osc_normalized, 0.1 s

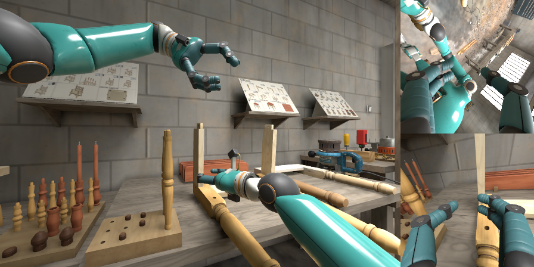R 653 -86 824, 90 43 -11, 42 -90 -7, 34, tips 0 -25 144, 12 26 146, -12 26 146. L 502 -98 1097, -45 -69 -57, 6 -66 75, 48, tips 0 33 145, 12 -32 146, -12 -32 146. Base. Head -6 0. Camera 182 -10 960, 99 -11 0, -11 -99 0

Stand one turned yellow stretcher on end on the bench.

[-0.144, 0.042, 0.028, 0.099, -0.020, 0.080, 0.38, 0.000, 0.000, 0.000, 0.000, 0.000, 0.000, 0.000, 0.000, 0.000, 0.000, 0.000, 0.000, 0.000, 0.000, 0.000, 0.24, 0.000, 0.000, 0.000, 0.000, 0.000, 0.000, 0.000, 0.000, 0.000, 0.000, 0.000, 0.000, 0.000, 0.000]
